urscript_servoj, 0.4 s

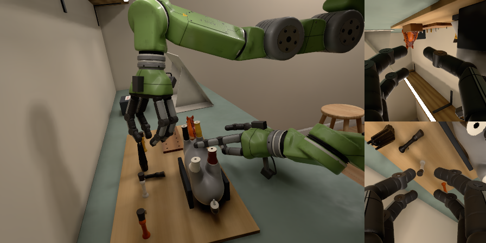R joints 2 32 47 32 145 124 4, 689 -186 149, 20 13 -97, -68 74 -4, 25, tips 18 -20 146, 18 20 147, -18 20 147, -18 -20 146. L joints -30 7 -5 97 73 -50 -142, 495 -215 80, 38 -90 -22, 93 37 7, 21, tips 18 4 145, 18 -33 147, -18 -33 146, -18 108 124. Torso joints 689. Base. Camera 733 260 359, -24 -89 -38, -94 31 -12
servoj([0.0399, 0.5556, 0.8285, 0.5572, 2.5348, 2.1598, 0.0707]) # right
rq_move(205) # right
set_thumb([0.018, -0.020, 0.146]) # right
set_index([0.018, 0.020, 0.147]) # right
set_middle([-0.018, 0.020, 0.147]) # right
set_ring([-0.018, -0.020, 0.146]) # right
servoj([-0.5283, 0.1271, -0.0936, 1.6975, 1.2743, -0.8671, -2.4848]) # left
rq_move(212) # left
set_thumb([0.018, 0.004, 0.145]) # left
set_index([0.018, -0.033, 0.147]) # left
set_middle([-0.018, -0.033, 0.146]) # left
set_ring([-0.018, 0.108, 0.124]) # left
set_torso([0.689])
set_base([0.000, 0.000, 0.0000])

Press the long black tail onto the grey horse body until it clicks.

servoj([0.1424, 0.9021, 0.5190, 0.2996, 2.6568, 2.0075, -0.4986]) # right
rq_move(204) # right
set_ring([-0.018, -0.021, 0.146]) # right
servoj([-0.5209, 0.1346, -0.1046, 1.6687, 1.3134, -0.8804, -2.4563]) # left
rq_move(211) # left
set_thumb([0.018, 0.005, 0.145]) # left
set_middle([-0.018, -0.033, 0.147]) # left
set_ring([-0.018, 0.106, 0.125]) # left
set_base([0.000, 0.000, -0.0003])
